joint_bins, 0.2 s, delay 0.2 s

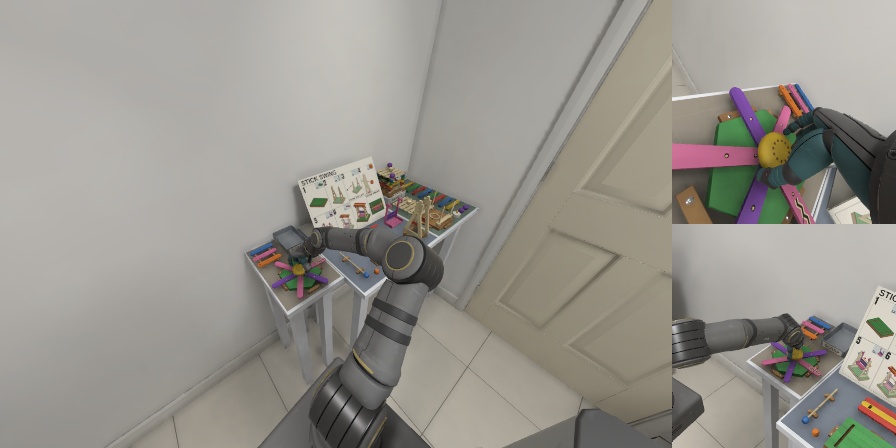R joints 90 50 66 105 -33 27 -29, 475 -221 817, 0 0 -100, 98 19 0, 39, tips 16 6 104, 13 80 105, 5 36 62. Torso joints 453. Base. Camera -2 95 1440, 54 -58 -60, -73 -68 0

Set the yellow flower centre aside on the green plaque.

128 128 128 128 128 128 128 112 128 127 128 129 126 128 128 128 128 128 128 128 128
